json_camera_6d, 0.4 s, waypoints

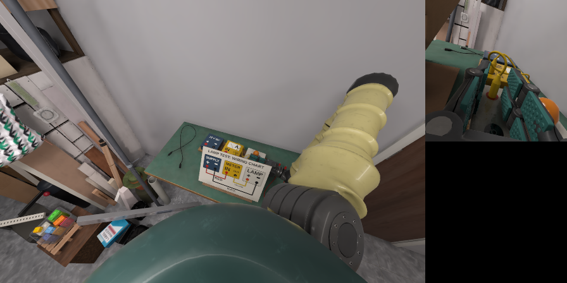R 236 111 858, -85 -38 37, 53 -65 55, 28. Base. Head -34 49. Camera 814, 0 -66 -75
{"arm": {"position": [0.236, 0.111, 0.858], "rotation": [-0.027, -0.663, -0.748, 0.525, -0.646, 0.554], "gripper": 0.028}, "base": [0.000, 0.000, 0.000], "head": [-0.586, 0.850]}

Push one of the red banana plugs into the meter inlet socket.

{"arm": {"position": [0.300, 0.115, 0.809], "rotation": [-0.366, -0.565, -0.740, 0.446, -0.804, 0.393], "gripper": 0.032}, "base": [0.000, 0.000, 0.000], "head": [-0.584, 0.850]}
